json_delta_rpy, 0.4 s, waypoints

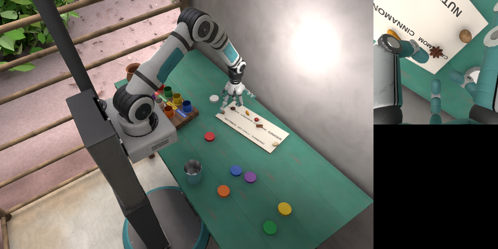R 617 109 74, -1 0 -100, 5 100 0, 45, tips 0 -30 133, 111 -36 131, 18 25 133, -18 25 133, -111 -36 131. Base. Camera -66 -694 1123, 28 59 -76, 86 -51 -9

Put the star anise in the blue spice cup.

{"arm": {"position": {"x": -0.9, "y": 3.3, "z": -49.0}, "rotation": {"roll": 0.0, "pitch": -0.2, "yaw": -0.1}, "thumb": {"thumb_x": 0.0, "thumb_y": 0.1, "thumb_z": 0.0}, "index": {"index_x": 1.5, "index_y": -0.4, "index_z": -1.6}, "middle": {"middle_x": -0.5, "middle_y": -0.9, "middle_z": 0.0}, "ring": {"ring_x": 0.5, "ring_y": -0.9, "ring_z": 0.0}, "little": {"little_x": -1.9, "little_y": -0.5, "little_z": -1.9}}, "base": {"forward": 0.0, "left": -0.1, "turn_left": 0.0}}
